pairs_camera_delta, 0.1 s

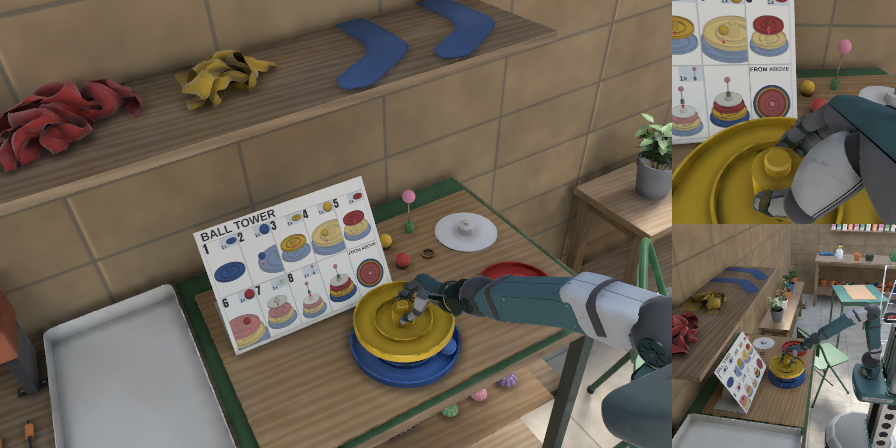R 147 187 1234, -54 64 55, 5 -63 78, 40, tips 15 19 124, 21 73 125, 3 74 125. Base. Camera 1050, -9 -78 -63

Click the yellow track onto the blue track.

position x=+2 y=+0 z=+1 rotation rx=-0.1 ry=-0.1 rz=-0.1 grip=-14 thumb thumb_x=+4 thumb_y=+40 thumb_z=-15 index index_x=-1 index_y=-27 index_z=-9 middle middle_x=+1 middle_y=-16 middle_z=-5 | base forward=+0 left=+0 turn_left=+0.0
